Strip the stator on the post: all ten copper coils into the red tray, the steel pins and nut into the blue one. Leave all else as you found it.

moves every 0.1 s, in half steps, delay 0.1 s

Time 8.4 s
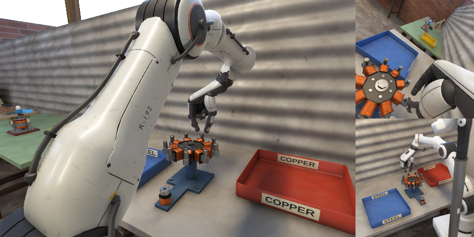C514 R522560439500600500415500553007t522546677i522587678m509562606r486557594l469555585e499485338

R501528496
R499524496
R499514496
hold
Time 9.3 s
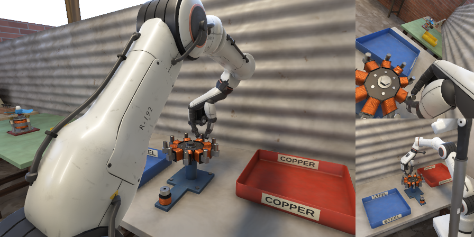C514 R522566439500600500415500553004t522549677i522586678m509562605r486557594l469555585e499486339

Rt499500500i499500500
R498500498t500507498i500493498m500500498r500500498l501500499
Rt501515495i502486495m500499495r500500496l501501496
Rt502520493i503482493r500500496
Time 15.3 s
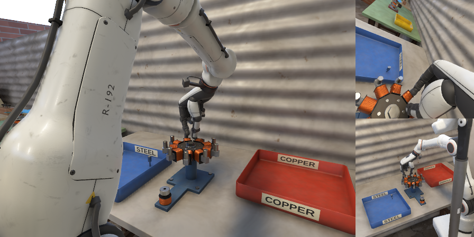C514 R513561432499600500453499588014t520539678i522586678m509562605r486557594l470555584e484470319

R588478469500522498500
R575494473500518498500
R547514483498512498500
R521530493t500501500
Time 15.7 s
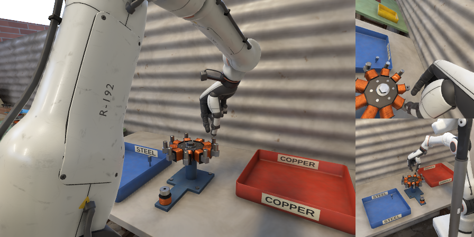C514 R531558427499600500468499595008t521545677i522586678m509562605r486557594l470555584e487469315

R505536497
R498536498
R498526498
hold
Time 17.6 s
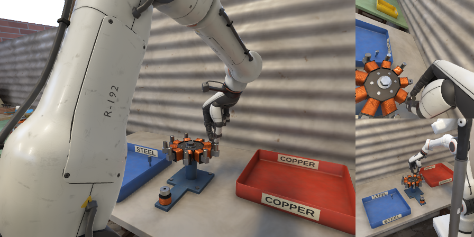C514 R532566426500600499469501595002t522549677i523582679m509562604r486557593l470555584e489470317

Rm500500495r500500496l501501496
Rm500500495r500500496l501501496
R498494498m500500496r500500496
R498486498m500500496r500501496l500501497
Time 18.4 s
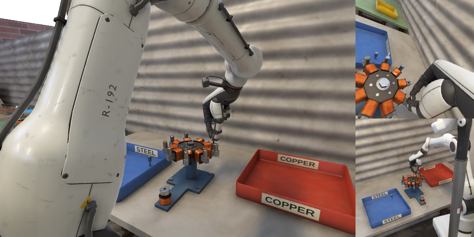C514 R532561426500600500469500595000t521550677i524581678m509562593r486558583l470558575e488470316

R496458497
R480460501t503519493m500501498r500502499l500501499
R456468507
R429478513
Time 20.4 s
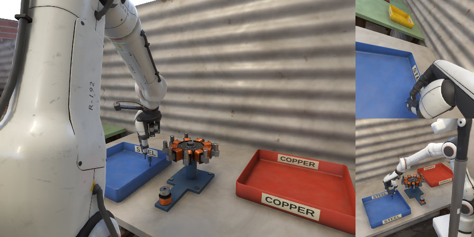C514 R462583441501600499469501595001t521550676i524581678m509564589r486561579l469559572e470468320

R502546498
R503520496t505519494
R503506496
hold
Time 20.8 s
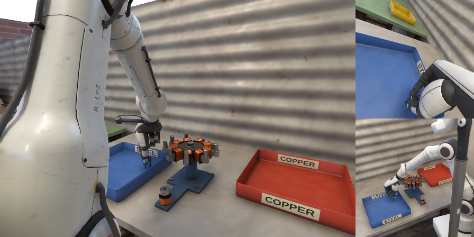C514 R462592441500600499469501595001t522550676i524581678m509564589r486561579l469559572e470471325

hold
hold
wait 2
R502496498
hold
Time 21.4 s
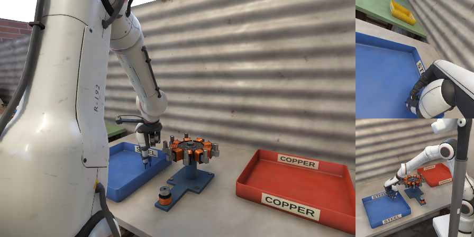C514 R462592441500600499469501595001t523550676i524581678m509564589r486561579l469559572e470471325

R503498496
hold
hold
Rt501510497i500490496
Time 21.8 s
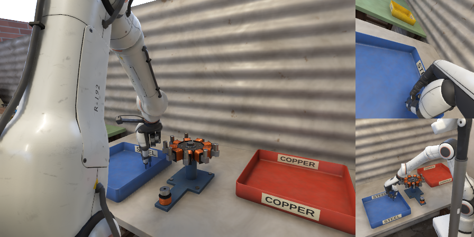C514 R463592441500600499469501595001t523550676i524581678m509564589r486561579l469559572e471471325

Rt500501500i500499500
Rt500499500i500501500
Rt500498500i501501500
Rt500498500i500501500
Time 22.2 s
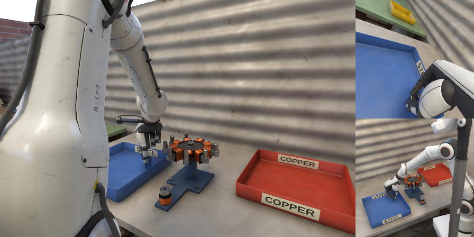C514 R463592441500600499469501595004t523548677i524583679m509564589r486561579l469559572e471471325

Rt500498500i500502500
Ri500502500
Ri499503500m500500503r500499502l500499502
R500498498t499501500m500496506r500495505l501496504
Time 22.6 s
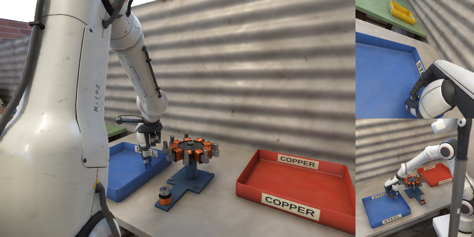C514 R463592441500600499469501595007t523546677i524585679m509564589r486561579l469559572e471471325

Rm500500508r500497508l500499506
R500488498t499500500i499500499m500500505l501499504
R501468496m499500509r500500504l500501505
R511444492500502500500r500500503
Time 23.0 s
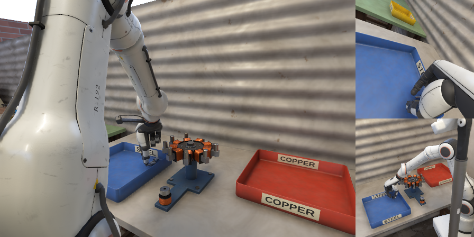C514 R463591441500600499469501595007t522546677i523587678m509563597r486557587l469557578e470470324

R529426484500504500500m500499505r500500503l500500502
R550424475500510500500m500501503r500500503l501500502
R570434466500516500500m500501502r500500503
R583452460498522500500r500500503l501499502
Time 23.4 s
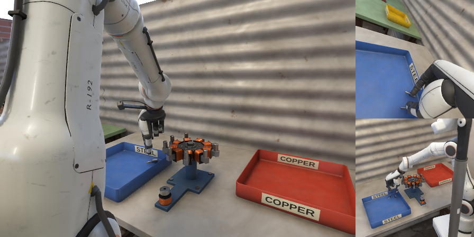C514 R468577438500600500473500596007t522546677i522587678m509561604r486557591l469557582e471467315

R590464457498526500500
R592468455498530498500l500499501
R594470456498534498500l500499501
R594472452498534498500t496494501
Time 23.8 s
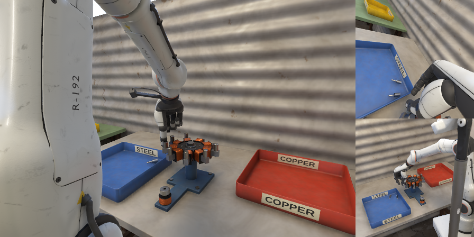C514 R487568431499600501492499600002t525551676i522587678m509562605r486557594l470556584e471464305

R607474450499534496500t496492502i499490498
R632466447499536492500t495487503i495480496
R620470442498538498500t498494501i498477495
R594472456498532498500t501500500i499497499
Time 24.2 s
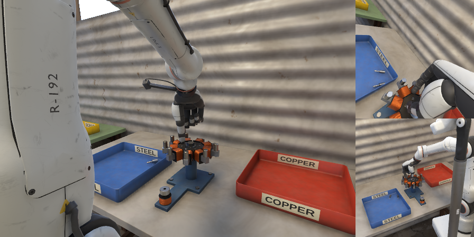C514 R510561420499600501518500598008t520544677i523586678m509562605r486557594l470555584e471463295

R587474459496526497500t501502500i499502501
R579484461497520495500i499504501
R565500470499514496500
R540518480i500501500
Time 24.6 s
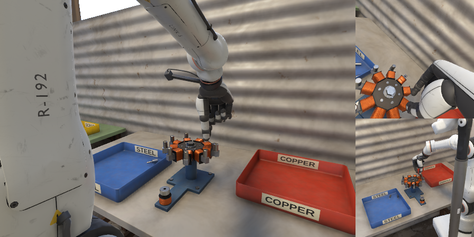C514 R526557413499600500534500594007t521545677i522586678m509562605r486557594l470555584e470463293

R518532491498502498500
R505536497
R500534498
R498524498
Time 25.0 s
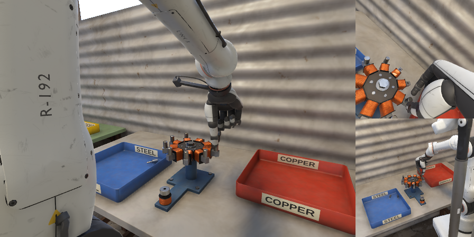C514 R532563410500600500537500593007t521546677i522586678m509562606r486557594l470555584e472463296

R500510498
hold
hold
hold
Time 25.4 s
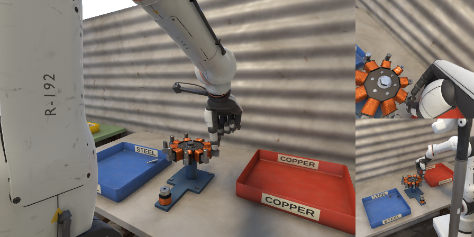C514 R532566410500600500537500593007t521546677i522586678m509562606r486557594l470555584e472463296

Rt500506500i500496501
hold
Rt500503500i500494500
Rt501500499i501494499
Rt501509497i502491497m500500499r500500499l501500499
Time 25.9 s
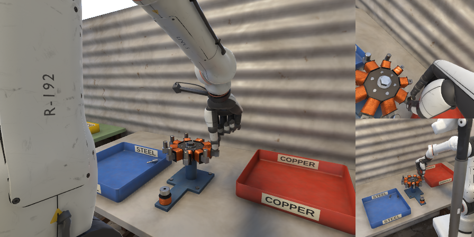C514 R532566410500600500537500593003t521549677i522583679m509562605r486557594l470555584e472463296

Rt502518495i503485495m500499495r500500496l501501496
Rt502524493i503480492
Rt502522493m500500495r500500496l501501496
R498492498m500500495r500500496l501501497
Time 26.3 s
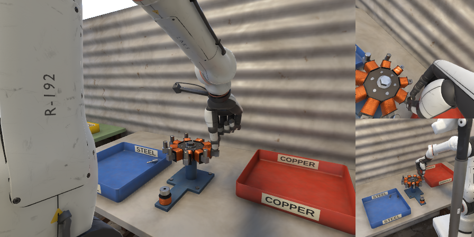C514 R532566410500600500537500593000t521550677i522581678m509561601r486557590l470556581e472463296

R500480498r500500496l501501497
R500468498m500500496r500501496l500501497
R500458498m500500496r500501496l500500497
R500454498m500500496r499501496l500501497
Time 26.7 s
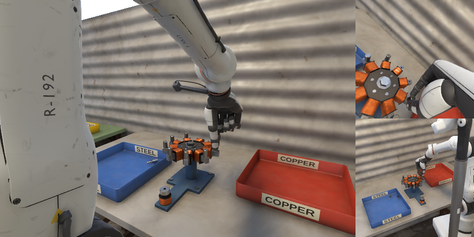C514 R532562410500600500537500593000t521550677i523581678m509562596r486557585l470558576e471463295

R498456498m500500496r499501496l500501497
R486458502
R462462510m500501497r500502498l500501498
R432472518
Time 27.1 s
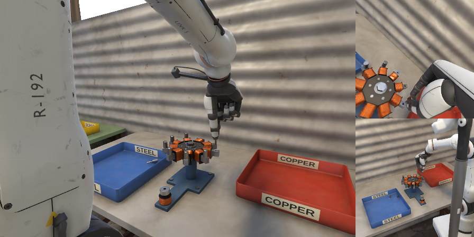C514 R529553411501600500537500593000t521550677i523581678m509562591r486558581l469559573e469463292

R409484525
R401496527m500501499r499502499
R396500529
R398498529
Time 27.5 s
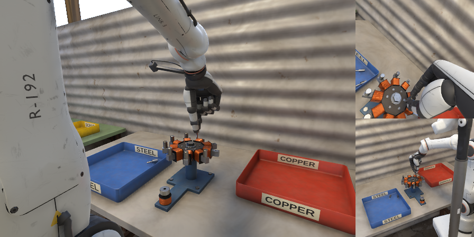C514 R512550416501600500537500593001t521550677i523581678m509564590r486560580l469559572e468463289

R394498530
R394502530
R396504529
R401514527
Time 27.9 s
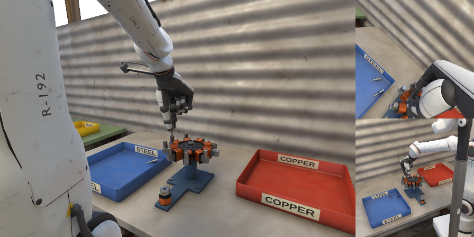C514 R490550422501600499537500593001t521550677i523581678m509564589r485561579l469560572e467463290

R405532526
R415554525
R428572521
R441586515
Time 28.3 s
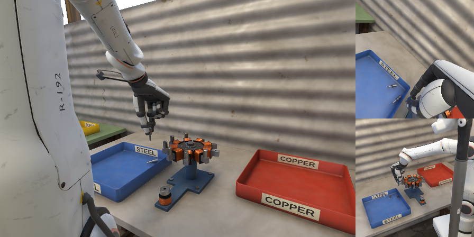C514 R469557428501600499537500593001t521550677i523581678m509564589r485561579l469560572e467463297

R454594511
R466598509
R481600505
R494586499
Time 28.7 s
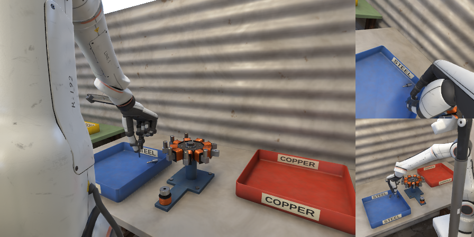C514 R458577432501600499537501593001t521550677i523581678m509564589r485561579l469560572e464465308

R501562496
R503534496
R504512499
hold
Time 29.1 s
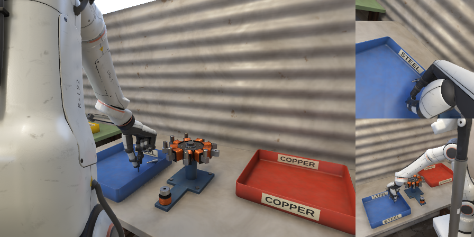C514 R456592432500600499537501593001t521550677i523581678m509564589r485561579l469560572e463467316

hold
hold
Rt502511497i502490497
Rt500501500i500499500
Rt500499500i500501500
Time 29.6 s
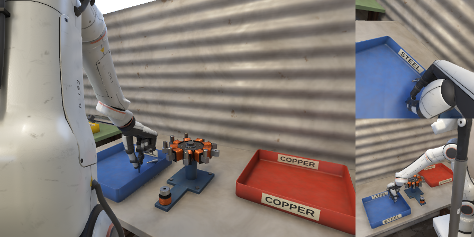C514 R457592432500600499537501593002t521550677i523582679m509564589r485561579l469560572e463467316

Rt500498500i500501500
Ri500502499
Rt500498499i499502499
Rt500497500i499504500
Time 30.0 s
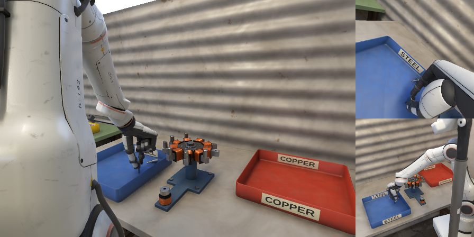C514 R457592432500600499537501593005t521547677i523584678m509564589r485561579l469560572e463467316

Rt500498500m500499502r500499502l500499502
R500488498i500502500m500501505
R501468496t501501500m500500507r501497508l500497507
R507440493500502500500i500499500m500496508r501498506l500498504
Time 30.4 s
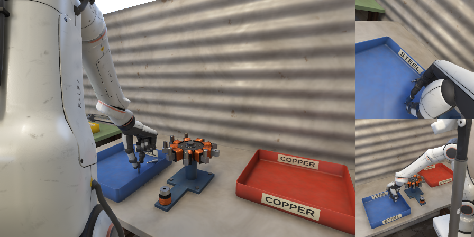C514 R457589432500600500537500593009t521545677i522588678m509564594r486559583l468558575e463467314

R516416490500504500500m499498509r500499504l501498507
R529404484500508500500m499500507r499500503l502499506
R540404476500516500500m500501505
R551408469498522500500m500500503r500500503
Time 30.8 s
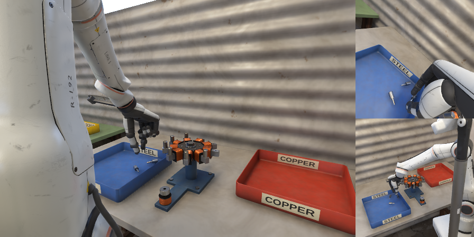C514 R461572430500600500541500591007t521546677i522587678m509562603r486558589l470555583e465464306

R562418465498526500500r500500503l500500501
R573434461498530500500r500500503l500500501
R584454454498534500500
R593472449498536500500r500499502
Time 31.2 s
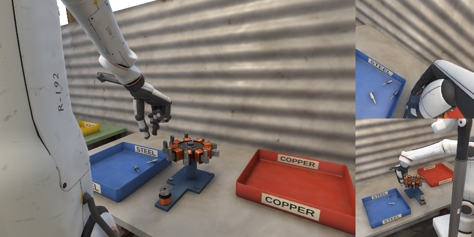C514 R475556422499600500559500581007t521546677i522587678m509562605r486558592l469555584e467463294

R597488446498534498500
R597498446498534498500
R599500446498532498500
R597500446498530498500
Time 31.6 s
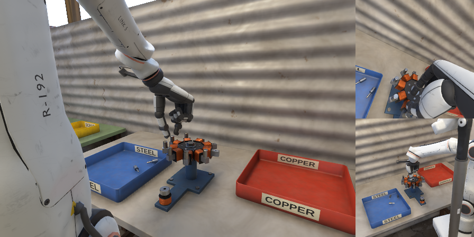C514 R496554411499600500578501563007t521546677i522587678m509562605r486557594l470555585e467463287

R597500446498526498500
R591508449499520496500
R577520457499512496500
R553532470498508498500
